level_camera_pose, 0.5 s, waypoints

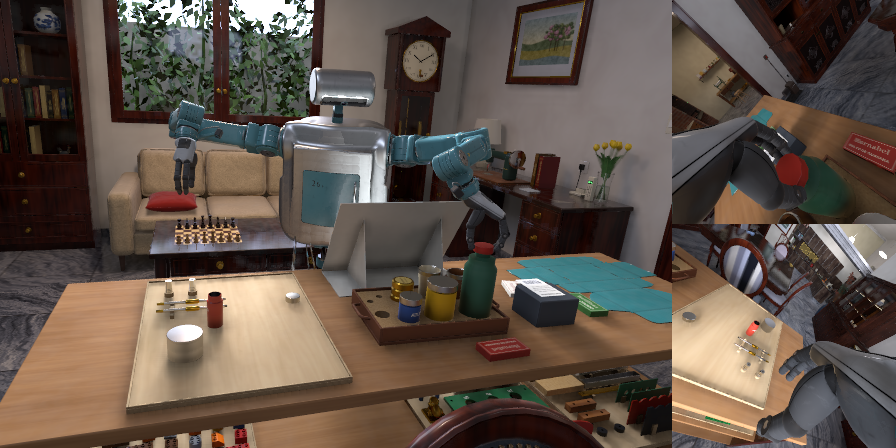R -410 298 1329, 0 100 0, 1 0 -100, 67, tips 16 6 124, 24 87 125, 7 88 126. L 388 354 1104, 0 100 -1, -100 0 -2, 43, tips 15 -16 124, 24 -74 125, 6 -74 125. Base. Camera 1391, 2 28 96, 100 -6 0
R397574582500600500501500400067t500500500i500500500m500500500 L597588526500600499400500498043t500500500i500500500m500500500 B500500500

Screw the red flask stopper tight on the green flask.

R397575582500600500501500400067t500499500 L596590526500600500434500575025t502472493i498515497m500513495
